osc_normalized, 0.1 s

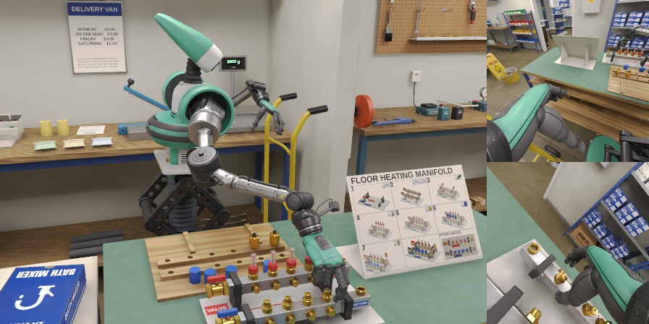R 172 -874 92, -3 -5 -100, 26 -97 4, 61, tips 15 9 125, 24 84 126, 7 84 126, -10 41 65, -22 40 58. L 336 22 263, -39 -38 -84, -66 75 -3, 96, tips 15 12 123, 21 -106 124, 4 -106 125, -13 -107 122, -28 -104 102. Base. Camera -313 -1709 724, 29 90 -31, 95 -30 1

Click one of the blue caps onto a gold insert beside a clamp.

[-0.004, 0.004, 0.052, 0.000, 0.000, 0.000, -0.26, 0.000, 0.000, 0.000, 0.000, 0.000, 0.000, 0.000, 0.000, 0.000, 0.000, 0.000, 0.000, 0.000, 0.000, 0.000, 0.000, 0.000, 0.000, 0.000, 0.000, 0.000, -1.00, 0.000, 0.000, 0.000, 0.000, 0.000, 0.000, 0.000, 0.000, 0.000, 0.000, 0.000, 0.000, 0.000, 0.000, 0.000, 0.000, 0.000, 0.000]
